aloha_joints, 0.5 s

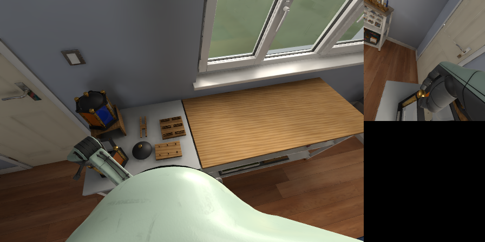R joints -43 10 110 12 -85 -17, 431 405 930, 0 0 -100, 46 89 0, 9, tips 15 36 149, 25 73 150, 8 54 84, -13 50 74. Torso joints 698. Base. Camera 101 -13 1667, 56 -10 -82, -18 -98 0
[-0.746, 0.179, 1.925, 0.205, -1.488, -0.296, 0.08, 0.015, 0.036, 0.149, 0.025, 0.073, 0.150, 0.008, 0.054, 0.084, -0.013, 0.050, 0.074, 0.698, 0.000, 0.000, 0.000]

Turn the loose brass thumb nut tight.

[-0.747, 0.180, 1.926, 0.204, -1.489, -0.294, 0.15, 0.018, 0.030, 0.149, 0.022, 0.079, 0.150, 0.008, 0.054, 0.084, -0.013, 0.050, 0.074, 0.698, 0.000, 0.000, 0.000]
